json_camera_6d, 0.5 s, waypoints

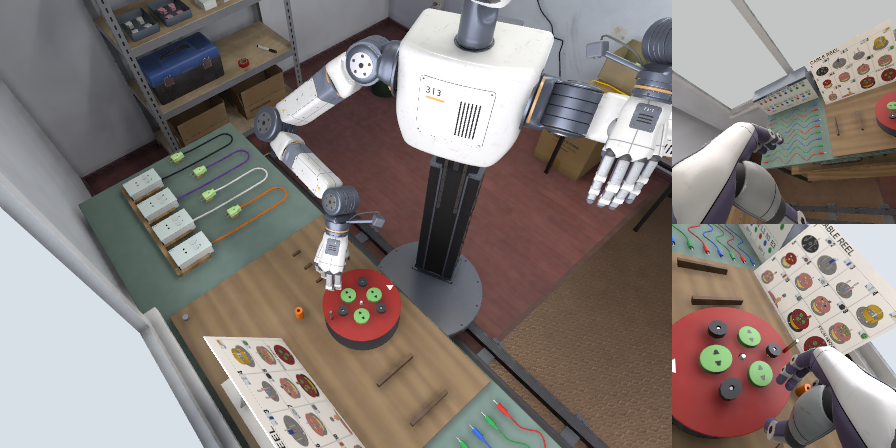R 9 141 1199, 7 58 81, -29 79 -54, 43, tips 15 17 125, 23 74 126, 6 75 125, -10 40 66, -21 39 59. L 462 -87 775, 7 58 81, 46 -74 49, 96, tips 15 12 123, 21 -106 124, 4 -106 125, -13 -107 122, -28 -104 102. Base. Camera 1177, -7 -58 -81
{"right": {"position": [0.009, 0.141, 1.199], "rotation": [0.955, 0.198, -0.223, -0.290, 0.789, -0.541], "gripper": 0.043, "thumb": [0.015, 0.017, 0.125], "index": [0.023, 0.074, 0.126], "middle": [0.006, 0.075, 0.125], "ring": [-0.010, 0.040, 0.066], "little": [-0.021, 0.039, 0.059]}, "left": {"position": [0.462, -0.087, 0.775], "rotation": [-0.887, -0.338, 0.315, 0.457, -0.741, 0.493], "gripper": 0.096, "thumb": [0.015, 0.012, 0.123], "index": [0.021, -0.106, 0.124], "middle": [0.004, -0.106, 0.125], "ring": [-0.013, -0.107, 0.122], "little": [-0.028, -0.104, 0.102]}, "base": [0.000, 0.000, 0.000]}

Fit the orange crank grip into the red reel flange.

{"right": {"position": [-0.066, 0.172, 1.192], "rotation": [0.991, 0.059, -0.124, -0.120, 0.813, -0.569], "gripper": 0.034, "thumb": [0.015, 0.023, 0.125], "index": [0.023, 0.071, 0.126], "middle": [0.007, 0.072, 0.125], "ring": [-0.010, 0.040, 0.067], "little": [-0.022, 0.039, 0.059]}, "left": {"position": [0.462, -0.087, 0.775], "rotation": [-0.887, -0.337, 0.316, 0.457, -0.740, 0.493], "gripper": 0.096, "thumb": [0.015, 0.012, 0.123], "index": [0.021, -0.106, 0.124], "middle": [0.004, -0.106, 0.125], "ring": [-0.013, -0.107, 0.122], "little": [-0.028, -0.104, 0.102]}, "base": [0.000, 0.000, 0.000]}
